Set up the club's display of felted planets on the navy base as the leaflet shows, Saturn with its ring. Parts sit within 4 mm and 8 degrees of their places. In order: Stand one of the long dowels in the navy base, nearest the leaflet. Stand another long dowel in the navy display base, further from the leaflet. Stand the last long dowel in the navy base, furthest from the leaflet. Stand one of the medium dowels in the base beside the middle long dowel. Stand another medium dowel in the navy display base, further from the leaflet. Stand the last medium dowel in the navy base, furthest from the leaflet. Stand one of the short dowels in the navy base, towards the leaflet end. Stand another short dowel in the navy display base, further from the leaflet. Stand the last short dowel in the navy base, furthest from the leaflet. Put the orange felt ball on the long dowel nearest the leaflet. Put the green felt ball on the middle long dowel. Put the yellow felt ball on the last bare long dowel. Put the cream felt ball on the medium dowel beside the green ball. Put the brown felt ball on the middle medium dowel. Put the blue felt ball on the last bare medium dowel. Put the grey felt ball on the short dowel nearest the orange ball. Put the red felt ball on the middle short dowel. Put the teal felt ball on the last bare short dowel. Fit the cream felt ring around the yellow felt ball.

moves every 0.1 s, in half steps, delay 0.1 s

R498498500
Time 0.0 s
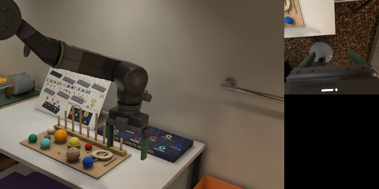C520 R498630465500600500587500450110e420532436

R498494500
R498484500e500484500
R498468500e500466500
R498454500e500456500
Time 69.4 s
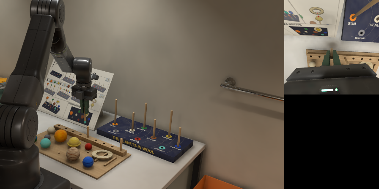C520 R446662606503600508591500459009e423540536

R612502492500510500500
R608506492500508498500
R592514493500506498500
R572520493
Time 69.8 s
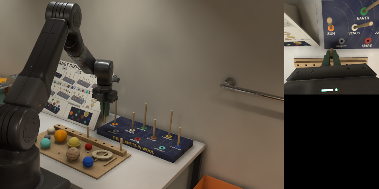C520 R472663604504600507588500453009e439545538

R544524495500502500500
R522524498
R506516498
hold
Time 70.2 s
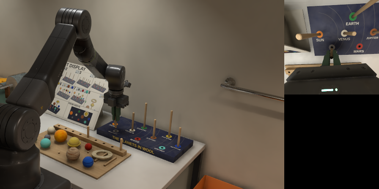C520 R480668604504600507588500452009e443548539

hold
hold
R500502498
R500508498
R500510498
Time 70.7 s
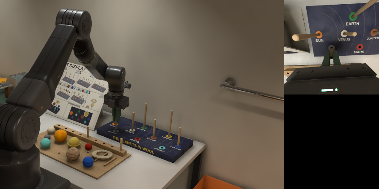C520 R480669604504600507588500452009e443549540

R500510498
R500510498
R500510498
R500510498502500500500
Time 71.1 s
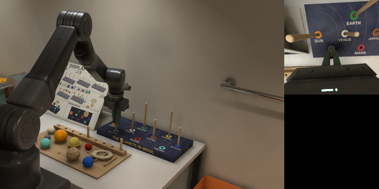C520 R480672604504600507588500452009e443551541

R500510498
R500510498
R500510498
R500510498
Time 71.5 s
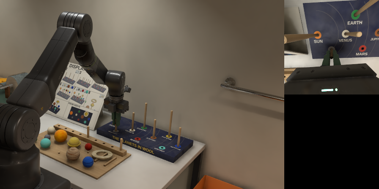C520 R480674604504600508588500452009e444552541

R500510498
R500510498
R500506498
R500502498
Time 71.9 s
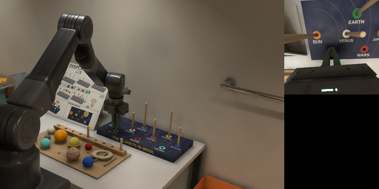C520 R480677604504600508588500452009e444553542

hold
hold
R500498498500500500513
hold
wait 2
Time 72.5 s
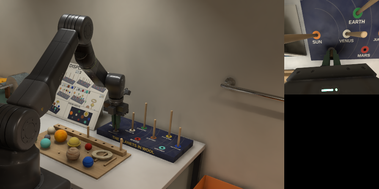C520 R480677604504600508588500452012e444554542

hold
R500490498
R500478498
R500460498
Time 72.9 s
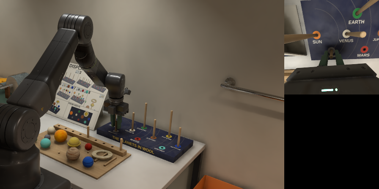C520 R480676604504600508588500452022e444553542

R498444498500500500503
R482436486
R458438471500498500500
R435452453500496500500
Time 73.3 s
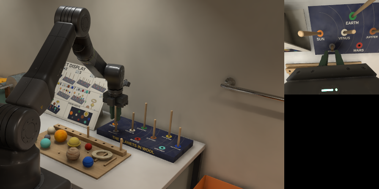C520 R476663601504600508588500452025e440543536

R421470445500494500500
R415484441500494500500
R417488443500494500500
R429498449498494500500
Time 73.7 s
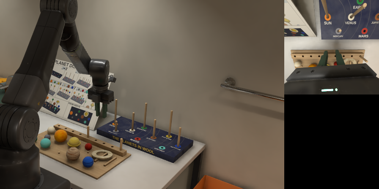C520 R461659591504600508590500456025e433534529

R443510459
R462522473
R482524484
R494518492
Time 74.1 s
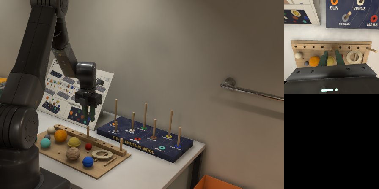C520 R451662584504600508590499457025e426530526

hold
R500500498
hold
hold
R500508498
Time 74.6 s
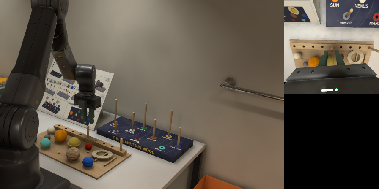C520 R450663583504600507590500457025e426531527

R500524498
R500540498
R502550498
R500548498
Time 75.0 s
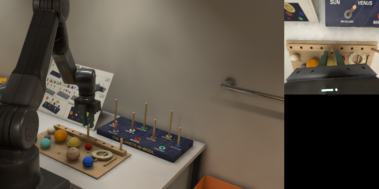C520 R450670583504600507590500457025e426534530

R500534498
R500518498502498500500
hold
hold
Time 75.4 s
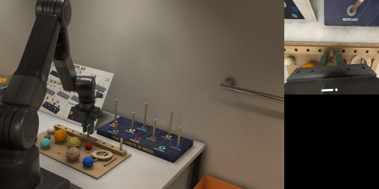C520 R451677583504600508591500458025e427539535

R500498498500500500475
R500498498
hold
hold
hold
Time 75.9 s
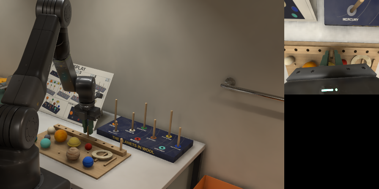C520 R451677583504600508591500458009e427539535

hold
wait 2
R500484498
R500468498
R502446498
